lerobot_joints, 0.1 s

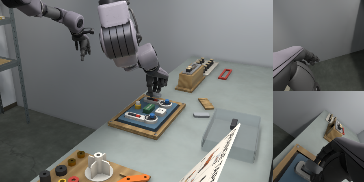R joints -22 13 89 -14 -35 44, 324 -397 70, 0 0 -100, 90 -44 0, 22, tips 15 28 124, 22 64 125, 5 65 125, -12 42 56, -28 40 51. L joints 38 -17 32 150 37 -155, 622 -33 134, 0 0 -100, -100 0 0, 96, tips 15 12 123, 26 -105 124, 5 -106 125, -16 -106 122, -40 -102 103. Torso joints 737. Base. Camera -814 -395 569, 92 6 -40, 7 -100 1
{"right_j1.pos": -22.5, "right_j2.pos": 13.0, "right_j3.pos": 89.2, "right_j4.pos": -13.9, "right_j5.pos": -35.5, "right_j6.pos": 43.6, "right_grip.pos": 23, "right_thumb_x.pos": 15.2, "right_thumb_y.pos": 28.1, "right_thumb_z.pos": 124.3, "right_index_x.pos": 22.0, "right_index_y.pos": 64.5, "right_index_z.pos": 125.2, "right_middle_x.pos": 5.0, "right_middle_y.pos": 65.0, "right_middle_z.pos": 124.6, "right_ring_x.pos": -11.7, "right_ring_y.pos": 42.5, "right_ring_z.pos": 55.9, "right_little_x.pos": -27.6, "right_little_y.pos": 39.8, "right_little_z.pos": 51.5, "left_j1.pos": 37.8, "left_j2.pos": -17.2, "left_j3.pos": 32.3, "left_j4.pos": 150.4, "left_j5.pos": 36.8, "left_j6.pos": -155.3, "left_grip.pos": 100, "left_thumb_x.pos": 15.0, "left_thumb_y.pos": 12.0, "left_thumb_z.pos": 123.1, "left_index_x.pos": 25.9, "left_index_y.pos": -105.4, "left_index_z.pos": 124.4, "left_middle_x.pos": 5.0, "left_middle_y.pos": -106.2, "left_middle_z.pos": 125.3, "left_ring_x.pos": -16.1, "left_ring_y.pos": -106.3, "left_ring_z.pos": 121.7, "left_little_x.pos": -39.7, "left_little_y.pos": -102.0, "left_little_z.pos": 103.2, "t1.pos": 737.0, "forward.pos": 0.0, "left.pos": 0.0, "turn_left.pos": 0.0}

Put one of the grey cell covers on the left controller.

{"right_j1.pos": -21.7, "right_j2.pos": 12.6, "right_j3.pos": 88.1, "right_j4.pos": -12.6, "right_j5.pos": -34.4, "right_j6.pos": 41.1, "right_grip.pos": 7, "right_thumb_x.pos": 16.6, "right_thumb_y.pos": 39.6, "right_thumb_z.pos": 121.6, "right_index_x.pos": 21.0, "right_index_y.pos": 57.7, "right_index_z.pos": 123.3, "right_middle_x.pos": 5.0, "right_middle_y.pos": 60.2, "right_middle_z.pos": 123.0, "right_ring_x.pos": -11.6, "right_ring_y.pos": 42.5, "right_ring_z.pos": 55.8, "right_little_x.pos": -27.4, "right_little_y.pos": 39.8, "right_little_z.pos": 51.4, "left_j1.pos": 37.8, "left_j2.pos": -17.2, "left_j3.pos": 32.3, "left_j4.pos": 150.5, "left_j5.pos": 36.9, "left_j6.pos": -155.4, "left_grip.pos": 100, "left_thumb_x.pos": 15.0, "left_thumb_y.pos": 12.0, "left_thumb_z.pos": 123.1, "left_index_x.pos": 25.9, "left_index_y.pos": -105.4, "left_index_z.pos": 124.4, "left_middle_x.pos": 5.0, "left_middle_y.pos": -106.2, "left_middle_z.pos": 125.3, "left_ring_x.pos": -16.1, "left_ring_y.pos": -106.3, "left_ring_z.pos": 121.7, "left_little_x.pos": -39.7, "left_little_y.pos": -102.0, "left_little_z.pos": 103.2, "t1.pos": 737.0, "forward.pos": 0.1, "left.pos": -0.1, "turn_left.pos": 0.0}
